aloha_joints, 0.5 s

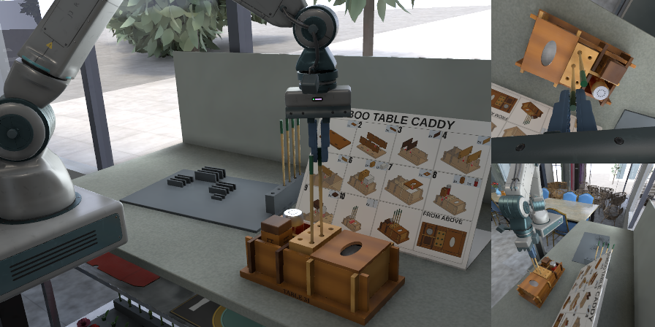R joints 35 33 -22 93 14 57 -93, 401 -421 1062, 0 0 -100, -52 86 0, 7. Torso joints 598. Base. Camera -325 -913 1345, 69 65 -32, 66 -75 -7
[0.612, 0.581, -0.392, 1.622, 0.252, 0.988, -1.629, 0.06, 0.598, 0.000, 0.000, 0.000]

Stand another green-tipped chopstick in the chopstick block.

[0.614, 0.587, -0.389, 1.629, 0.255, 0.974, -1.631, 0.20, 0.598, 0.000, 0.000, 0.000]
